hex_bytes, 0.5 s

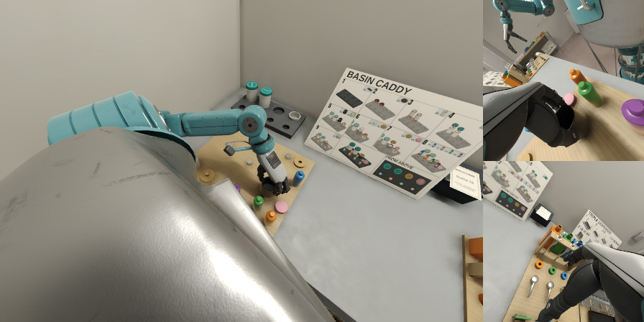R 535 337 -155, 1 100 0, 83 -1 56, 96, tips 15 -12 123, 21 106 124, 4 106 125. L 90 476 233, 0 100 0, -69 0 72, 46, tips 15 -16 124, 21 -77 125, 4 -78 125. Base. Camera 538, 0 82 57, 100 0 0

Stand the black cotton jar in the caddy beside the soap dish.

8008008008008008000008008008008008008008008008005D497158F8017FF50DAC1800800800800800800800800800800800800
